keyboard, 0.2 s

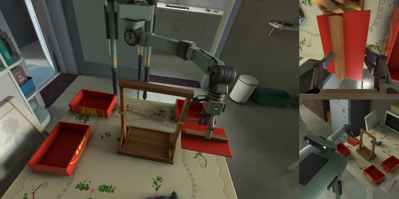R 288 493 419, -4 95 -30, 13 30 94, 87. Base. Camera 1346, 6 63 77, 100 -9 0

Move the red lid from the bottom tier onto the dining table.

> f29 w1 x17
